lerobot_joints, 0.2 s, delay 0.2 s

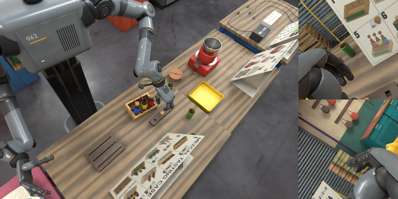R joints -30 12 1 101 -32 33 138, 459 -284 218, 60 79 14, 80 -60 0, 96, tips 17 -13 122, 29 106 123, 6 107 125, -18 107 121. L joints -7 66 -29 126 14 -61 68, 469 308 141, 0 0 -100, -98 -22 0, 34, tips 16 -22 123, 26 -72 125, 6 -72 125, -13 -40 67. Torso joints 817. Camera 748 -97 979, -35 38 -86, 63 78 8
{"right_j1.pos": -29.9, "right_j2.pos": 12.4, "right_j3.pos": 1.1, "right_j4.pos": 101.0, "right_j5.pos": -31.7, "right_j6.pos": 33.2, "right_j7.pos": 138.1, "right_grip.pos": 100, "right_thumb_x.pos": 16.9, "right_thumb_y.pos": -12.7, "right_thumb_z.pos": 121.9, "right_index_x.pos": 29.1, "right_index_y.pos": 106.0, "right_index_z.pos": 123.5, "right_middle_x.pos": 5.6, "right_middle_y.pos": 107.0, "right_middle_z.pos": 124.6, "right_ring_x.pos": -18.0, "right_ring_y.pos": 106.8, "right_ring_z.pos": 121.1, "left_j1.pos": -7.2, "left_j2.pos": 65.5, "left_j3.pos": -28.8, "left_j4.pos": 126.2, "left_j5.pos": 13.8, "left_j6.pos": -60.7, "left_j7.pos": 68.3, "left_grip.pos": 35, "left_thumb_x.pos": 16.4, "left_thumb_y.pos": -21.6, "left_thumb_z.pos": 123.4, "left_index_x.pos": 25.8, "left_index_y.pos": -71.5, "left_index_z.pos": 124.8, "left_middle_x.pos": 5.6, "left_middle_y.pos": -71.6, "left_middle_z.pos": 124.6, "left_ring_x.pos": -13.1, "left_ring_y.pos": -40.5, "left_ring_z.pos": 66.7, "t1.pos": 817.2}

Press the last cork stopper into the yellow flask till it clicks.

{"right_j1.pos": -29.9, "right_j2.pos": 12.4, "right_j3.pos": 1.1, "right_j4.pos": 101.0, "right_j5.pos": -31.7, "right_j6.pos": 33.2, "right_j7.pos": 138.1, "right_grip.pos": 100, "right_thumb_x.pos": 16.8, "right_thumb_y.pos": -12.7, "right_thumb_z.pos": 121.9, "right_index_x.pos": 29.1, "right_index_y.pos": 105.9, "right_index_z.pos": 123.5, "right_middle_x.pos": 5.6, "right_middle_y.pos": 107.0, "right_middle_z.pos": 124.6, "right_ring_x.pos": -18.0, "right_ring_y.pos": 106.8, "right_ring_z.pos": 121.1, "left_j1.pos": -6.8, "left_j2.pos": 69.6, "left_j3.pos": -32.7, "left_j4.pos": 118.4, "left_j5.pos": 20.1, "left_j6.pos": -40.8, "left_j7.pos": 53.1, "left_grip.pos": 35, "left_thumb_x.pos": 16.5, "left_thumb_y.pos": -21.6, "left_thumb_z.pos": 123.4, "left_index_x.pos": 26.1, "left_index_y.pos": -72.2, "left_index_z.pos": 124.8, "left_middle_x.pos": 5.6, "left_middle_y.pos": -71.5, "left_middle_z.pos": 124.6, "left_ring_x.pos": -13.3, "left_ring_y.pos": -40.5, "left_ring_z.pos": 66.2, "t1.pos": 817.2}
